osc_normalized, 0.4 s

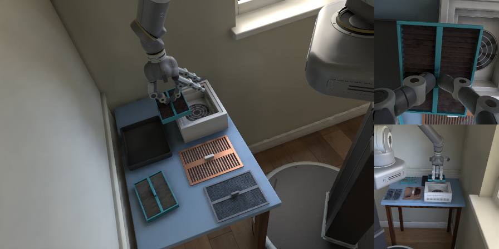R 602 68 160, -1 0 -100, -76 -65 1, 1, tips 0 -14 175, 30 126 155, 0 11 178, -30 121 160. Base. Camera 151 670 806, 38 -57 -73, -90 -39 -17

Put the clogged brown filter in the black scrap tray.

[0.396, 0.443, -0.060, 0.000, 0.000, 0.000, 1.00, 0.000, 0.000, 0.000, 0.000, 0.000, 0.000, 0.000, 0.000, 0.000, 0.000, 0.000, 0.000, 0.000, 0.000, 0.000]
